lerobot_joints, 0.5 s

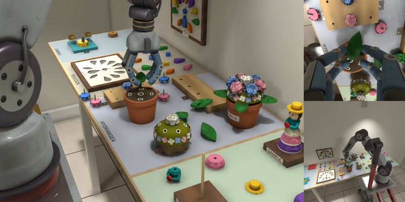R joints -41 38 108 4 37 43, 653 348 116, -7 0 -100, 99 -11 -7, 28, tips 18 -22 146, 18 22 146, -18 20 146, -18 -20 146. Torso joints 449. Base. Camera 304 -577 585, 33 81 -48, 92 -39 -4
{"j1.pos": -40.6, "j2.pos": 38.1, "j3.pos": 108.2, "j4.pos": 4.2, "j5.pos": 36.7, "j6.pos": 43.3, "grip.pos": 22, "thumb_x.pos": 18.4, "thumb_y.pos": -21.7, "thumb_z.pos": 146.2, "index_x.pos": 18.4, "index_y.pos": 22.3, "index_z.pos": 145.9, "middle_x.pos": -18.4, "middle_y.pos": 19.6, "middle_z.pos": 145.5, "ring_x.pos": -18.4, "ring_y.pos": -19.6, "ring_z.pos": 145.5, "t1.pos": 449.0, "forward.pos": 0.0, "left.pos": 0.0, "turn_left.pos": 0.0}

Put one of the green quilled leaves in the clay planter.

{"j1.pos": -40.5, "j2.pos": 38.8, "j3.pos": 108.5, "j4.pos": 4.3, "j5.pos": 35.6, "j6.pos": 43.1, "grip.pos": 11, "thumb_x.pos": 18.4, "thumb_y.pos": -19.0, "thumb_z.pos": 145.4, "index_x.pos": 18.4, "index_y.pos": 18.6, "index_z.pos": 145.0, "middle_x.pos": -18.4, "middle_y.pos": 19.8, "middle_z.pos": 145.3, "ring_x.pos": -18.4, "ring_y.pos": -19.8, "ring_z.pos": 145.3, "t1.pos": 449.0, "forward.pos": -0.1, "left.pos": 0.0, "turn_left.pos": 0.0}
